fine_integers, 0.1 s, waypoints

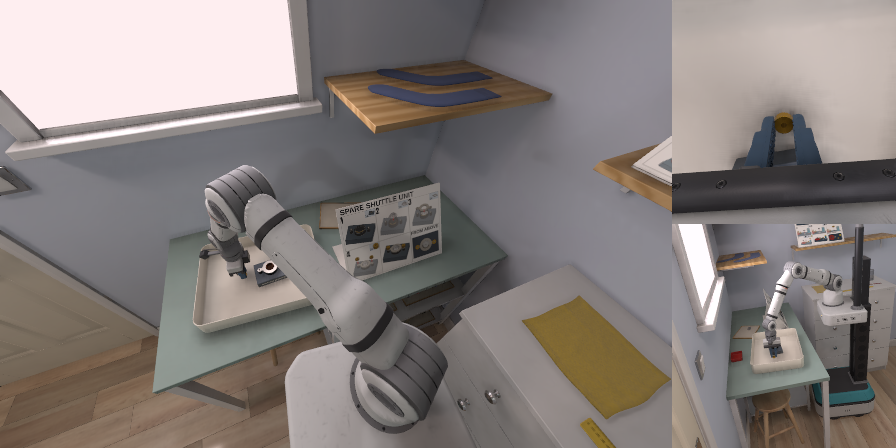R 539 362 30, 0 1 -100, 100 3 0, 18. Base. Head -14 48. Camera 0 131 828, 65 -16 -74, -24 -97 0
53950,36155,3036,-21853,-22478,-109,1780,0,0,0,-2420,8370

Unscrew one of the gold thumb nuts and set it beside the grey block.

53968,36168,2592,-21843,-22505,-101,2980,44,0,0,-2406,8360
